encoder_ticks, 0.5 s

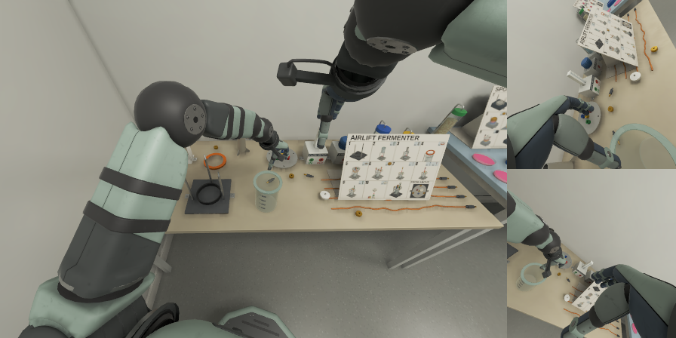R joints 158 8 68 88 74 -31 -11, 456 -23 513, 0 0 -100, 100 0 0, 81, tips 13 -10 103, 18 89 104, 3 90 105, -11 90 102. L joints 129 -2 14 80 -3 -17 -20, 625 68 234, -3 2 -100, -88 48 4, 78, tips 13 7 104, 20 -82 105, 5 -85 105, -8 -34 56. Torso joints 744. Base. Camera 130 22 717, 66 19 -73, 28 -96 0
3849,2138,2825,3049,2893,1690,1917,81,13,-10,103,18,89,104,3,90,105,-11,90,102,3519,2022,2202,2958,2018,1856,1824,78,13,7,104,20,-82,105,5,-85,105,-8,-34,56,744,0,0,2048

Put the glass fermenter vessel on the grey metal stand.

3850,2138,2826,3050,2893,1690,1918,81,13,-10,103,18,89,104,3,90,105,-11,90,102,3420,1977,2186,2837,2049,1742,1837,39,13,-14,105,20,-61,105,5,-65,105,-8,-33,56,744,0,0,2048
